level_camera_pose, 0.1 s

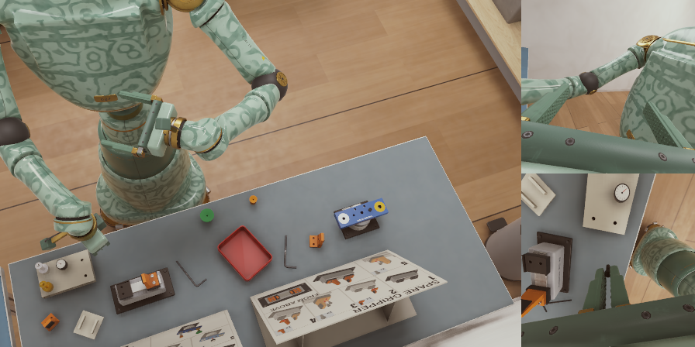R -352 1279 348, 0 100 -1, -69 0 72, 8. L -263 989 547, -97 7 24, 24 -9 97, 110. Base. Camera 2288, 5 92 39, 100 -5 0
R412820337500600499431500572008 L434747387403507524524491597110 B500500500

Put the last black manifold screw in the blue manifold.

R414819338500600499425500566000
